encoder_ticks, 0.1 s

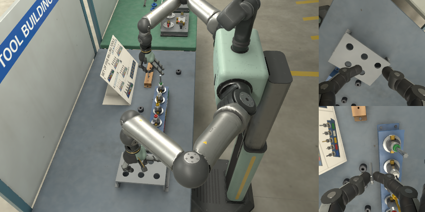R joints 108 56 -118 109 -74 4 -38, 490 -325 258, 1 0 -100, -100 2 -1, 2, tips 0 -11 145, 23 87 141, 0 9 146, -23 91 139. L joints 121 63 -123 118 -80 10 -7, 453 349 315, 1 0 -100, 85 52 1, 32, tips 0 26 145, 23 -103 129, 0 -24 146, -23 -102 129. Torso joints 895. Base. Camera 259 891 1346, 9 -65 -75, -99 -9 -5
3273,2688,708,3292,1204,2098,1621,2,0,-11,145,23,87,141,0,9,146,-23,91,139,3428,2767,653,3388,1143,2157,1969,32,0,26,145,23,-103,129,0,-24,146,-23,-102,129,895,0,0,2048

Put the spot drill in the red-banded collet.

3287,2630,707,3349,1217,2108,1732,0,0,-5,143,23,87,141,0,0,143,-23,91,139,3429,2768,653,3389,1143,2157,1969,32,0,26,145,23,-103,128,0,-24,146,-23,-102,129,895,0,0,2048
